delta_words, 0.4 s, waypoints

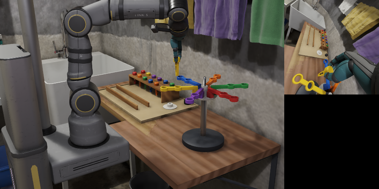R 113 302 1195, 0 100 1, 17 -1 98, 17, tips 12 26 104, 17 56 105, 3 55 105. Base. Camera 632, -1 34 94, 100 3 0

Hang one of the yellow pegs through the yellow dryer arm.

R right 3 down 17 near 28 tipaway 0 close 15t502520493i499487496m501494498 B500500500
